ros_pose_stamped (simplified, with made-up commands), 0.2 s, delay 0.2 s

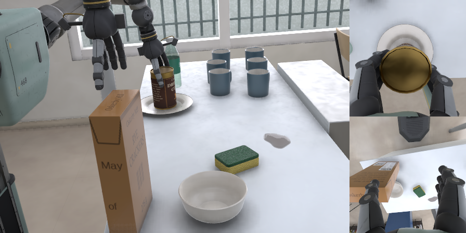R 388 -136 1355, 0 0 -100, 0 100 0, 126, tips 0 -75 145, 23 74 147, 0 74 147, -23 74 147. L 441 382 1170, 20 0 -98, 0 -100 0, 79, tips 0 45 150, 23 -46 149, 0 -52 149, -23 -46 149. Camera 639 -1002 1611, -11 91 -40, 99 8 -8
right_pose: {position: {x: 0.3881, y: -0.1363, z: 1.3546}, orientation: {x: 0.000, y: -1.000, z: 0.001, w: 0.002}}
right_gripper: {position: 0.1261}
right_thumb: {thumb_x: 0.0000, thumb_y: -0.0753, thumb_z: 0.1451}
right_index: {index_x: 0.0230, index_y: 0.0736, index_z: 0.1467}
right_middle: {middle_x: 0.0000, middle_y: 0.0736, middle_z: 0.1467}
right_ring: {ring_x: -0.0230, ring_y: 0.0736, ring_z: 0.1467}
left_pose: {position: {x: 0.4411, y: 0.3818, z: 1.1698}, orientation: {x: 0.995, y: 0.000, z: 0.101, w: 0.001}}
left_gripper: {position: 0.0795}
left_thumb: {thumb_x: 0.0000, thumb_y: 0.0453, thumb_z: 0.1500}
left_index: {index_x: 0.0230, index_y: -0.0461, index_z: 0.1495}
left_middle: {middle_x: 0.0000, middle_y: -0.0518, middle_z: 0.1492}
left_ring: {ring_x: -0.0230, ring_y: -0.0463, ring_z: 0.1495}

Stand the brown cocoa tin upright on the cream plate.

right_pose: {position: {x: 0.3877, y: -0.1366, z: 1.3547}, orientation: {x: 0.000, y: -1.000, z: 0.000, w: 0.001}}
left_pose: {position: {x: 0.4405, y: 0.3815, z: 1.1675}, orientation: {x: 0.995, y: 0.000, z: 0.102, w: 0.001}}
left_gripper: {position: 0.0649}
left_thumb: {thumb_x: 0.0000, thumb_y: 0.0182, thumb_z: 0.1472}
left_index: {index_x: 0.0230, index_y: -0.0301, index_z: 0.1486}
left_middle: {middle_x: 0.0000, middle_y: -0.0354, middle_z: 0.1493}
left_ring: {ring_x: -0.0230, ring_y: -0.0302, ring_z: 0.1486}
